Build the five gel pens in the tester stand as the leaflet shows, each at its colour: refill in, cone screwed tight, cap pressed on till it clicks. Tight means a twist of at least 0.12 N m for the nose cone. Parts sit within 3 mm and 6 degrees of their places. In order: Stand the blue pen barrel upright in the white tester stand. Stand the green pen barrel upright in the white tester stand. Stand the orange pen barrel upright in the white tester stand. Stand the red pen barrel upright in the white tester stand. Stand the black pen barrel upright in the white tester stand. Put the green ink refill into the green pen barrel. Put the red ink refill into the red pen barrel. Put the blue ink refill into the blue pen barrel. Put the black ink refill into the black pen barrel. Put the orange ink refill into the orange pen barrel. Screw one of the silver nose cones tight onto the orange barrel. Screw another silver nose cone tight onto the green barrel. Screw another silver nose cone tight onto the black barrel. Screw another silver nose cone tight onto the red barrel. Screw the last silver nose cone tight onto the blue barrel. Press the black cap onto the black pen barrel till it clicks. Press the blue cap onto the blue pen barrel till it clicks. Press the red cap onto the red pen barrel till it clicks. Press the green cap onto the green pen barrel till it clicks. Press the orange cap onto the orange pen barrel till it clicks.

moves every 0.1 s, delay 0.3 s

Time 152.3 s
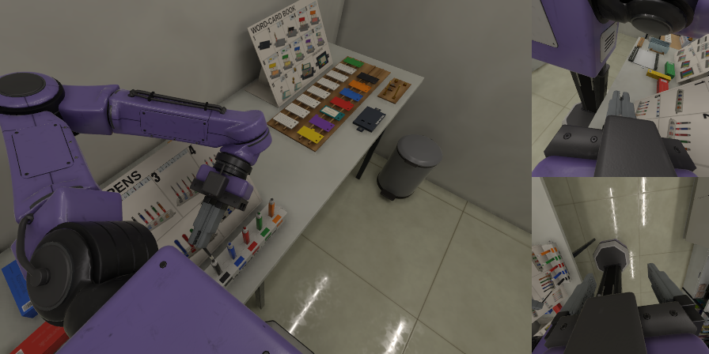C553 R587562274500600500581500442094e598511191 L471602293462542418409499542004e410561332 E536554

L502504503495500502500
L502504502497500501500
L501505500
L500506500
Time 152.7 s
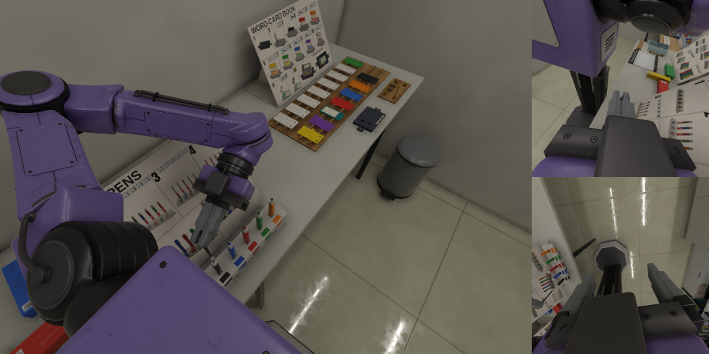C553 R587562274500600500581500442094e598511191 L471603294461538416409500542004e412561333 E536554

L500507500
L500507500
L500506500
hold
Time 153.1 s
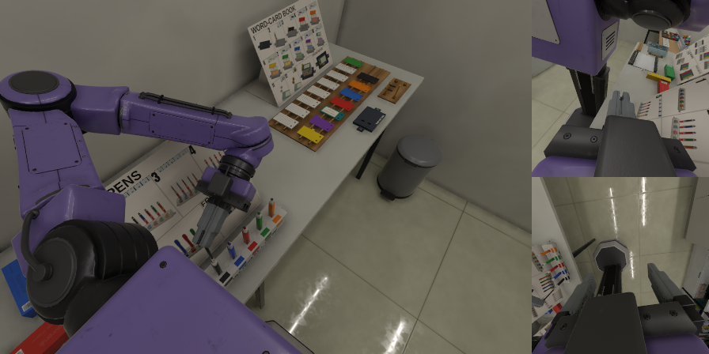C553 R587562274500600500581500442094e598511191 L472605294461536415409500542004e413561334 E536554

hold
hold
L500512499
L500524499
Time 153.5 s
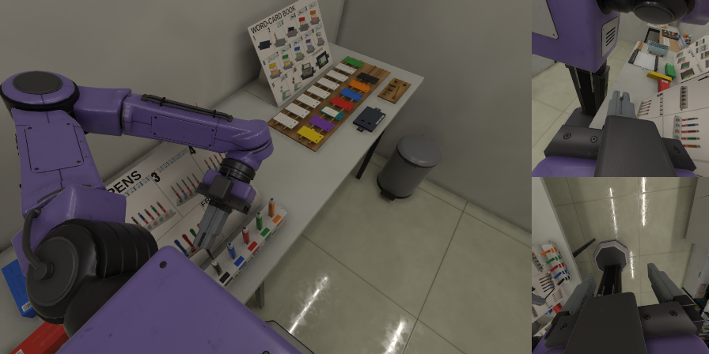C553 R587562274500600500581500442094e598511191 L472607295461536415409500542004e413562334 E536554

L499535500
L500538501500500500500
L500537500
L500533500
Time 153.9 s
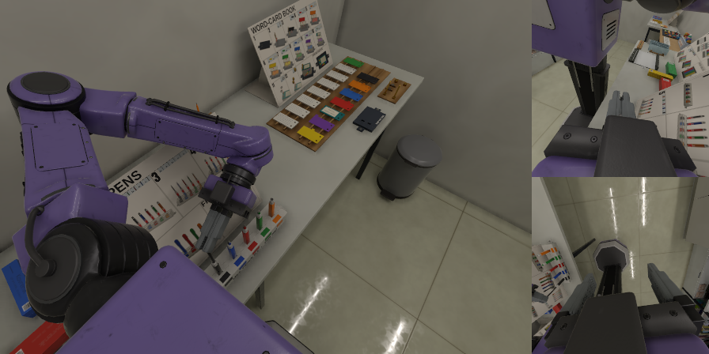C553 R587562274500600500581500442094e598511191 L472612294460536415409500542004e415562335 E536554

L500526500
L500520500
L500512500
hold
